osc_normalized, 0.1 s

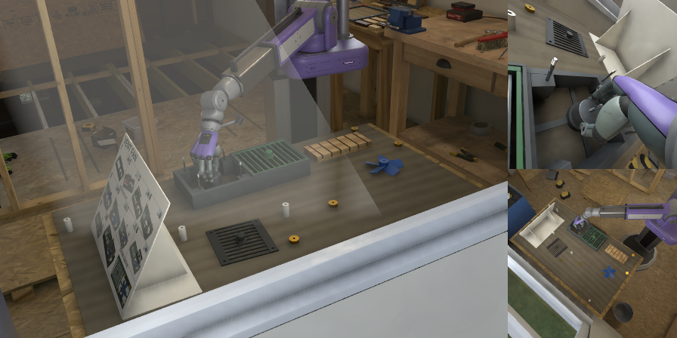R 589 -545 57, 2 1 -100, 82 -57 1, 39, tips 14 19 122, 23 75 123, 5 72 123, -8 29 64, -17 31 57. Base. Camera 2057 -758 870, -85 20 -48, 27 96 -7

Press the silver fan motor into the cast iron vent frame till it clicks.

[0.004, -0.004, -0.001, 0.000, 0.000, 0.000, 0.47, 0.000, 0.000, 0.000, 0.000, 0.000, 0.000, 0.000, 0.000, 0.000, 0.000, 0.000, 0.000, 0.000, 0.000, 0.000, 0.000, 0.000, 0.000]
